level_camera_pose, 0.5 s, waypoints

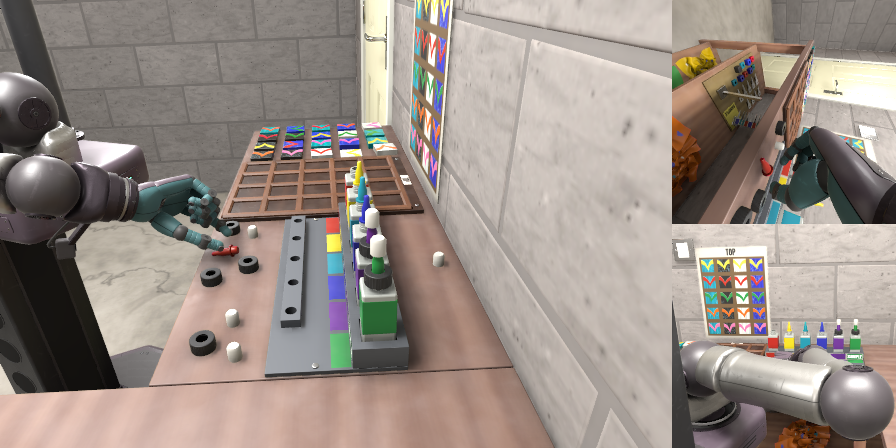R -190 340 609, 82 57 -8, 10 0 100, 14, tips 15 26 125, 15 67 125, 7 44 74, -10 40 66, -22 39 60. Base. Camera 370, -2 47 88, 100 4 0
R452585402582557492510500600014t500500500i500500500m500500500r500500500l500500500 B500500500

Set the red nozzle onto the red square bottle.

R453590403581558492510500600014i500501500m500500499
